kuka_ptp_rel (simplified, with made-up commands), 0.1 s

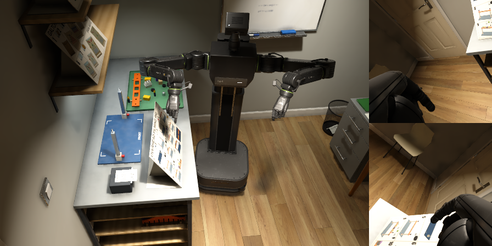R joints 101 66 -80 113 75 -81 46, 521 -277 344, 0 0 -100, 100 1 0, 45, tips 13 0 105, 13 79 105, 5 37 62, -8 34 55, -18 33 50. L joints 121 69 -102 122 91 -66 28, 469 222 340, 0 0 -100, -90 45 0, 14, tips 13 -21 105, 12 -58 105, 6 -36 62, -9 -34 56, -18 -33 50. Torso joints 760. Base. Camera 1642 -83 1386, -72 -10 -69, -12 99 -2

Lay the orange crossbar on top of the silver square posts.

R: PTP_REL {A1 0.02, A2 -0.03, A3 0.01, A4 0.04, A5 -0.01, A6 -0.04, A7 0.05}
R: GRIP(44.7)
L: PTP_REL {A1 0.00, A2 0.07, A3 0.00, A4 0.02, A5 0.02, A6 0.00, A7 -0.05}
SET_base({forward -4.4, left 5.1, turn_left -3.23})
